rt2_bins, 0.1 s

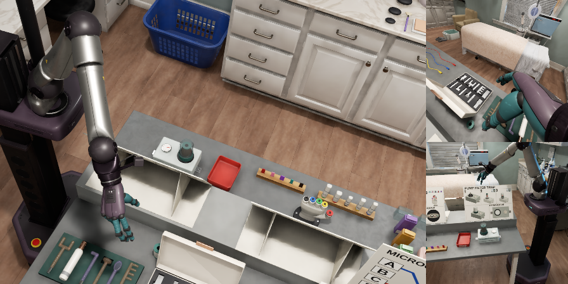R 513 -364 1185, 42 7 -90, 16 -99 0, 96, tips 15 -11 123, 23 103 125, 6 105 125, -10 40 68, -21 39 61. Base. Camera 799 -988 2514, -8 59 -80, 96 27 10

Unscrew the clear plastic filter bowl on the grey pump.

0 129 132 133 135 119 121 52 128 130 128 128 128 128 128 127 128 128 128 128 128 128 128 128 128 128
